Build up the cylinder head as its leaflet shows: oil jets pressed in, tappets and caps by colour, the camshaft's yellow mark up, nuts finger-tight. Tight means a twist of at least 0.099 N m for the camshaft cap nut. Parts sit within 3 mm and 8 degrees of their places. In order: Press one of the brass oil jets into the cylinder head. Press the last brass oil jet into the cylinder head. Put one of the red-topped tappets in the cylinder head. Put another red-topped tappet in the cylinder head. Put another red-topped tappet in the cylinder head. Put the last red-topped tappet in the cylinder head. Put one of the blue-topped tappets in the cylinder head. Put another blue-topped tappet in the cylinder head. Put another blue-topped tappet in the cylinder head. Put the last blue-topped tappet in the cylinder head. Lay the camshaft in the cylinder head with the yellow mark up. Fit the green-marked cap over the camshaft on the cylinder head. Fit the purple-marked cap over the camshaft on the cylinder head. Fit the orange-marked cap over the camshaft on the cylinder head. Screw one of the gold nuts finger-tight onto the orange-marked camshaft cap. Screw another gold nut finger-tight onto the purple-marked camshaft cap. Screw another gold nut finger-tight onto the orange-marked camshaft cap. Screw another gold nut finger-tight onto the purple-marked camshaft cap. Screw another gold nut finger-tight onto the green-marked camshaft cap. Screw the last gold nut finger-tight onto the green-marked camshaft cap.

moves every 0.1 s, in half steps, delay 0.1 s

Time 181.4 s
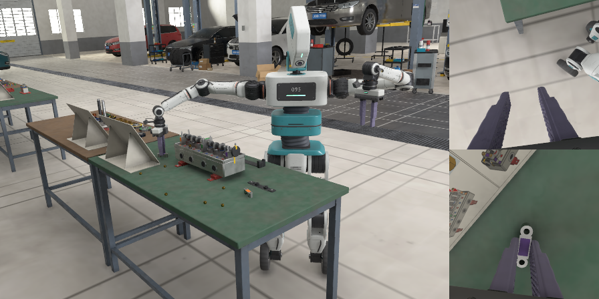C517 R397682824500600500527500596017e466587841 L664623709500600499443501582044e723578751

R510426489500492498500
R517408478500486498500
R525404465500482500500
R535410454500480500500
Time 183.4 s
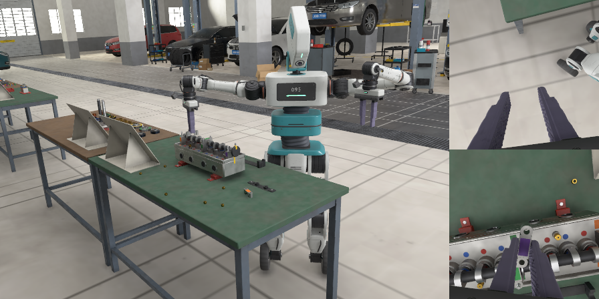C517 R455634758500600500462500592017e462582831 L665623709500600499443501582044e723578751

R593500443500482500500
R591500442500482498500
R591500442500482498500
R591500442500480498500e496540404
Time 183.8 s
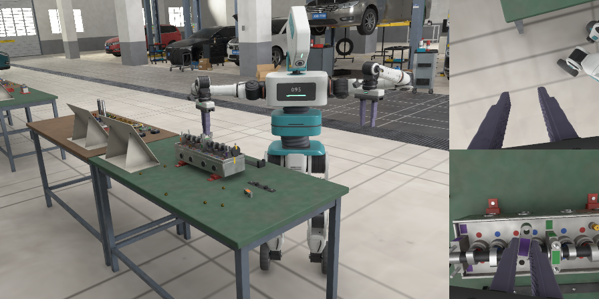C517 R478634743499600501448499585017e459591814 L664623709500600499443501582044e723578751

R591500442498480500500
R591498442498482500500e512524401
R589500446500486498500e515508409
R578502451500488498500e517486424
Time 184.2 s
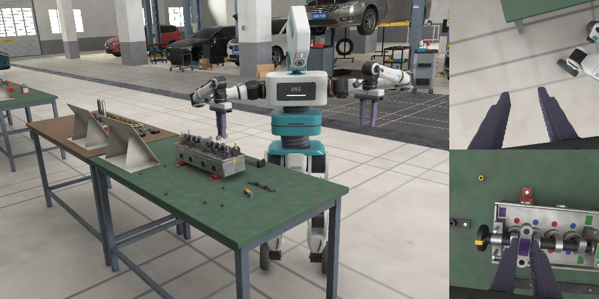C517 R495634732499600501439499579017e461596792 L665623709500600499443501582044e723578751

R551512467e510486459
R524520485e504496486
R507516497
hold
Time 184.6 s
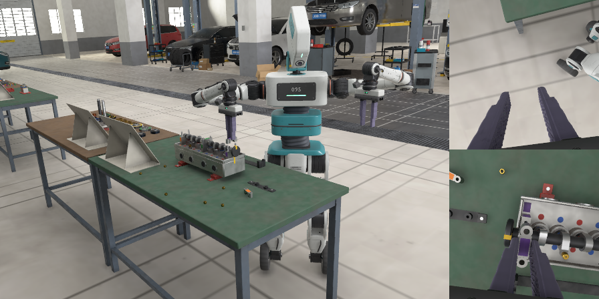C517 R502637728500600500436500577017e462595786 L664623709500600499443501582044e723579751

hold
hold
R500502500
R498508500
R498510500498500502500
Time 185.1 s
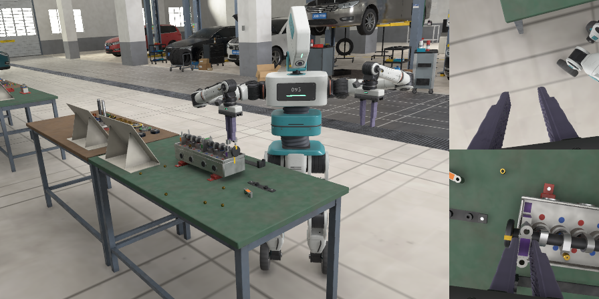C517 R502638728500600500436500577017e462595786 L665623709500600499443501582044e723579751

R500510502
R500510502500500500500
R500510500
R500510498
